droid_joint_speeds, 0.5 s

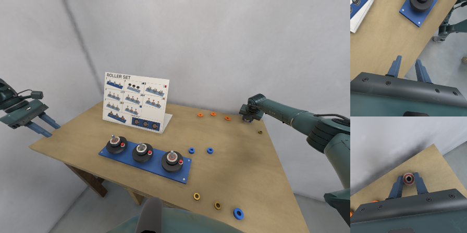R joints 72 51 -82 49 -119 58 54, 615 -563 16, 35 -36 -87, -73 -68 -1, 30. L joints 99 54 -104 50 -62 91 -100, 540 439 146, -3 -34 -94, -100 9 0, 38. Torso joints 329. Base. Camera 115 -14 490, 78 -12 -61, -16 -99 0

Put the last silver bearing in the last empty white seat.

[0.19, 0.20, 0.02, 0.60, -0.08, 0.37, 0.21, 1.00, 0.00, 0.00, 0.00, 0.00, 0.00, 0.00, 0.00, 0.66, 0.000, 0.000, 0.000, 0.000]
